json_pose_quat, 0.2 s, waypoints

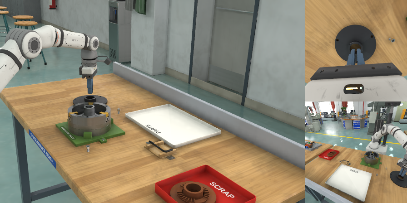R 646 369 59, 0 0 -100, -56 -83 0, 6. Camera 98 -1075 580, 49 80 -35, 86 -51 4
{"arm": {"position": [0.646, 0.369, 0.059], "rotation": [0.001, 0.957, -0.292, 0.002], "gripper": 0.006}}

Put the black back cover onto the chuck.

{"arm": {"position": [0.647, 0.371, 0.058], "rotation": [0.000, 0.958, -0.288, 0.002], "gripper": 0.008}}
